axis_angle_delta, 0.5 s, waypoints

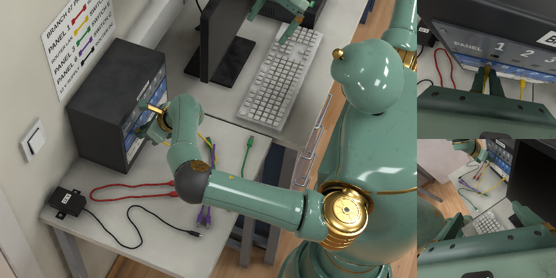R 419 -277 307, 30 67 -67, 91 -41 0, 110. L 642 62 126, 66 0 -76, 0 -100 1, 13. Base. Camera 72 948 1526, 23 -54 -81, -92 -40 1

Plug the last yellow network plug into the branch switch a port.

right position: -0.1 0.0 0.0
left position: -0.3 0.0 0.0; gripper: 2.8
base: 0.0 0.0 0.0
